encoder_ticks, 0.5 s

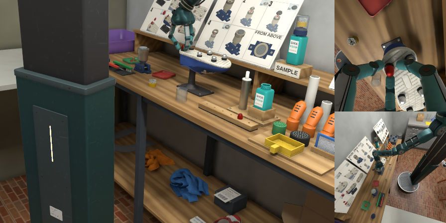R joints 0 49 42 33 -99 77, 612 48 177, 4 -10 -99, 27 -96 11, 27, tips 0 -22 152, 19 11 152, -19 11 152. Torso joints 830. Base. Camera -752 -641 504, 81 44 -38, 50 -86 6
2044,2606,2521,2423,923,2925,27,0,-22,152,19,11,152,-19,11,152,830,0,0,2048

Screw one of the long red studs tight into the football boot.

2022,2674,2382,2313,842,2597,27,0,-22,152,20,11,152,-18,10,152,830,0,0,2048
